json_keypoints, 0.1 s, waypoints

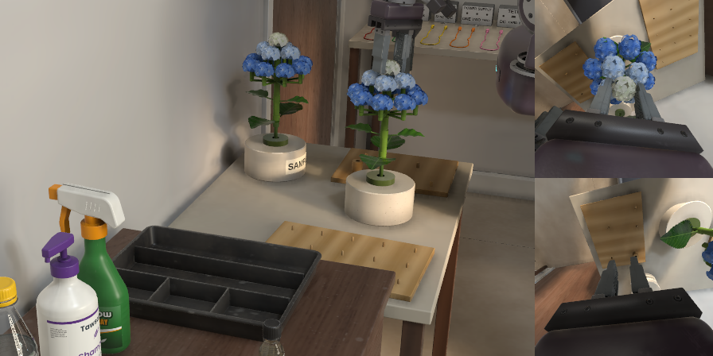R 357 -211 979, -1 0 -100, 0 100 0, 25. L 356 -1 1031, 6 6 -100, 63 77 8, 41. Base. Camera 88 1640 1446, 28 -89 -37, -95 -30 2
{"right": {"points": [357.9, -210.6, 1099.1, 356.8, -232.9, 979.1, 356.7, -188.3, 979.1]}, "left": {"points": [348.9, -8.2, 1151.0, 374.9, 22.3, 1033.9, 336.9, -24.6, 1028.9]}, "base": [0.0, 0.0, 0.000]}

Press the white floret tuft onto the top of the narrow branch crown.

{"right": {"points": [356.9, -209.9, 1098.9, 356.8, -252.3, 979.0, 356.8, -167.7, 978.9]}, "left": {"points": [349.4, -8.0, 1151.5, 384.2, 33.9, 1035.4, 327.6, -36.1, 1028.3]}, "base": [0.1, -0.1, 0.000]}
